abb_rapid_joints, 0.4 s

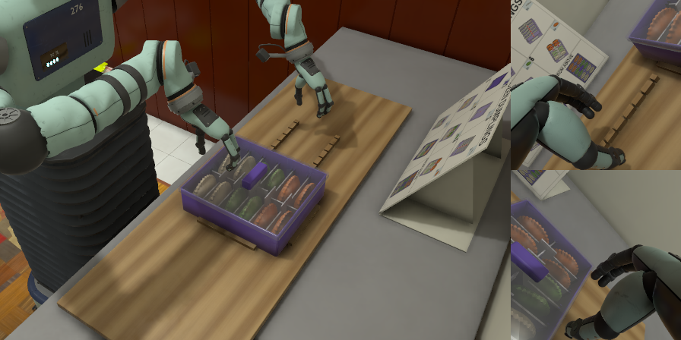R joints 91 40 -75 113 87 -107 128, 482 -20 191, -1 0 -100, 100 -1 -1, 55, tips 12 5 105, 18 73 105, 4 73 105. L joints 44 74 -40 111 76 -68 56, 519 299 126, 0 0 -100, -98 20 0, 50, tips 13 -8 104, 18 -71 106, 4 -70 105. Torso joints 245. Base. Camera 928 -603 842, -38 62 -68, 85 53 1
T_ROB_R: MoveAbsJ [91.1,40.1,-74.5,112.5,87.5,-107.5,127.5], vmax, fine, tool0;
T_ROB_R: g_MoveTo 55.2;
T_ROB_R: Set_thumb [12.5,5.5,104.5];
T_ROB_R: Set_index [17.6,73.2,105.0];
T_ROB_R: Set_middle [3.8,73.4,105.0];
T_ROB_L: MoveAbsJ [43.9,74.3,-39.9,111.1,76.1,-68.1,56.4], vmax, fine, tool0;
T_ROB_L: g_MoveTo 49.8;
T_ROB_L: Set_thumb [12.8,-8.1,104.2];
T_ROB_L: Set_index [17.6,-70.6,105.5];
T_ROB_L: Set_middle [3.7,-70.3,105.4];
Set_torso [244.8];
Set_base [0.0,0.0,0.0];

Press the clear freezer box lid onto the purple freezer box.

T_ROB_R: MoveAbsJ [92.0,50.7,-72.9,122.7,92.8,-108.4,127.9], vmax, fine, tool0;
T_ROB_R: g_MoveTo 55.4;
T_ROB_R: Set_thumb [12.5,5.3,104.5];
T_ROB_R: Set_index [17.5,73.4,105.0];
T_ROB_R: Set_middle [3.9,73.6,105.0];
T_ROB_L: MoveAbsJ [43.9,74.2,-39.9,111.0,76.1,-68.2,56.4], vmax, fine, tool0;
T_ROB_L: g_MoveTo 49.6;
T_ROB_L: Set_thumb [12.8,-8.4,104.1];
T_ROB_L: Set_index [17.5,-70.8,105.5];
T_ROB_L: Set_middle [3.9,-70.3,105.3];
Set_base [0.1,-0.1,0.0];
